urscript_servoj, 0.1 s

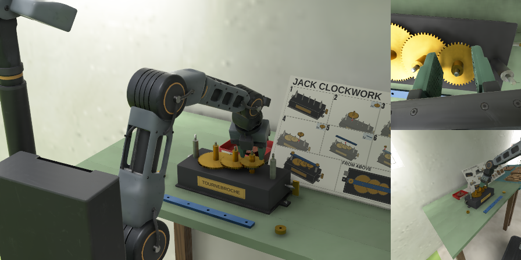R joints 9 11 106 12 40 -26, 546 -51 131, 41 7 -91, 17 -99 0, 40. Torso joints 378. Base. Camera -885 -710 893, 79 46 -41, 49 -87 -3
servoj([0.1550, 0.1975, 1.8424, 0.2038, 0.7035, -0.4574])
rq_move(145)
set_torso([0.378])
set_base([0.000, 0.000, 0.0000])

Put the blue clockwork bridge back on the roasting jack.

servoj([0.1458, 0.1348, 1.8432, 0.1660, 0.7917, -0.4900])
set_base([0.000, 0.000, 0.0001])
